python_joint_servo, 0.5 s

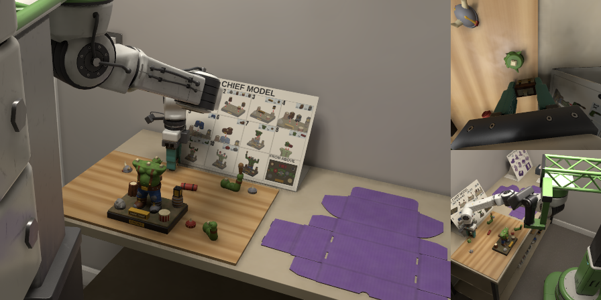R joints 46 66 -98 50 -104 70 -68, 889 -142 871, 0 0 -100, 97 -23 0, 39. Torso joints 572. Base. Camera -626 -253 1651, 90 -3 -43, 0 -100 7
arm.servo_j([0.798, 1.161, -1.709, 0.880, -1.819, 1.216, -1.180])
arm.gripper.move(0.039)
torso.move(0.572)
base.move(0.000, 0.000, 0.000)

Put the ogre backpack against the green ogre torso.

arm.servo_j([0.812, 1.172, -1.711, 0.910, -1.818, 1.228, -1.157])
arm.gripper.move(0.033)
